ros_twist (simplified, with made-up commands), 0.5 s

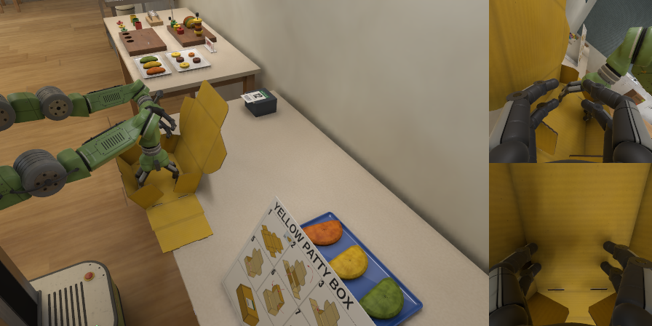R 524 -34 817, 0 1 -100, 100 1 0, 100, tips 18 -58 147, 18 58 146, -18 58 146, -18 -58 147. L 595 98 940, 13 -97 -20, -81 -22 55, 36, tips 18 26 147, 18 -26 147, -18 -27 147, -18 26 147. Base. Camera 428 -913 1618, 33 69 -65, 90 -44 0

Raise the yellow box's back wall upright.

right_twist: {linear: {x: 0.000, y: 0.000, z: 0.000}, angular: {x: 0.00, y: 0.00, z: 0.00}}
right_gripper: {position: 0.100}
right_thumb: {thumb_x: 0.000, thumb_y: 0.000, thumb_z: 0.000}
right_index: {index_x: 0.000, index_y: 0.000, index_z: 0.000}
right_middle: {middle_x: 0.000, middle_y: 0.000, middle_z: 0.000}
right_ring: {ring_x: 0.000, ring_y: 0.000, ring_z: 0.000}
left_twist: {linear: {x: -0.081, y: 0.009, z: -0.035}, angular: {x: -0.08, y: -0.19, z: -0.22}}
left_gripper: {position: 0.036}
left_thumb: {thumb_x: 0.000, thumb_y: 0.000, thumb_z: 0.000}
left_index: {index_x: 0.000, index_y: 0.000, index_z: 0.000}
left_middle: {middle_x: 0.000, middle_y: 0.000, middle_z: 0.000}
left_ring: {ring_x: 0.000, ring_y: 0.000, ring_z: 0.000}
cmd_vel: {linear: {x: 0.000, y: 0.000}, angular: {z: 0.000}}
